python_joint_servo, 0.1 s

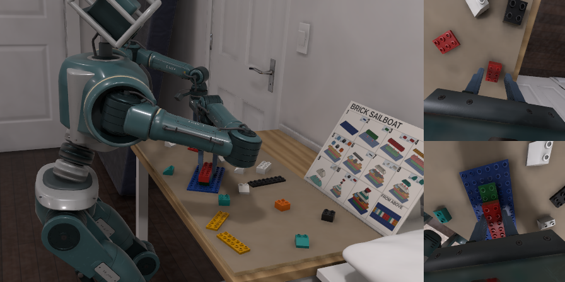R joints 76 22 -85 117 -102 95 27, 335 -26 51, 1 1 -100, 92 -40 0, 31. L joints 106 74 -115 113 -90 79 -142, 397 358 60, 1 0 -100, -1 100 0, 46. Torso joints 325. Base. Camera -65 -1416 650, 27 91 -33, 96 -27 5
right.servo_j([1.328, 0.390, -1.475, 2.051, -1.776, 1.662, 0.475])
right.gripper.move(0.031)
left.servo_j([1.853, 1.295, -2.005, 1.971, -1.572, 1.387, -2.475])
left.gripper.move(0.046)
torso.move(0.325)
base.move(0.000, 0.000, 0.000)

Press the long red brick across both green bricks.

right.servo_j([1.333, 0.388, -1.475, 2.051, -1.766, 1.669, 0.479])
right.gripper.move(0.021)
left.servo_j([1.811, 1.286, -2.018, 1.968, -1.603, 1.339, -2.464])
left.gripper.move(0.039)
torso.move(0.324)
